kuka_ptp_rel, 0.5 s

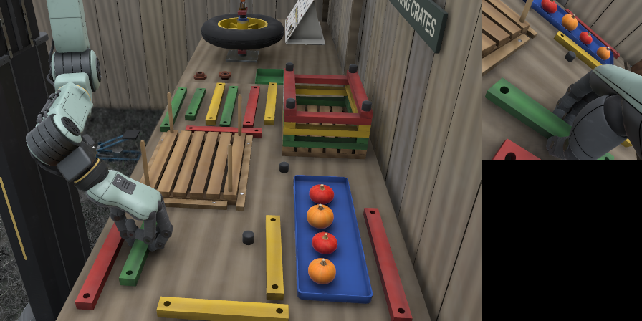R joints 69 1 95 36 -87 -74, 338 -334 874, 0 0 -100, 99 10 0, 24, tips 20 35 148, 30 78 150, 7 78 149, -13 49 76. Torso joints 792. Base. Camera 649 -1001 1483, -14 84 -52, 99 17 0

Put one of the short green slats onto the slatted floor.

PTP_REL {A1 -9.57, A2 -4.06, A3 11.41, A4 -7.08, A5 6.49, A6 24.30}
GRIP(9.3)
SET_thumb({thumb_x -0.9, thumb_y -6.1, thumb_z 3.5})
SET_index({index_x 0.8, index_y 2.2, index_z 1.0})
SET_middle({middle_x 0.6, middle_y 2.0, middle_z 0.3})
SET_ring({ring_x 0.0, ring_y 1.0, ring_z -3.8})
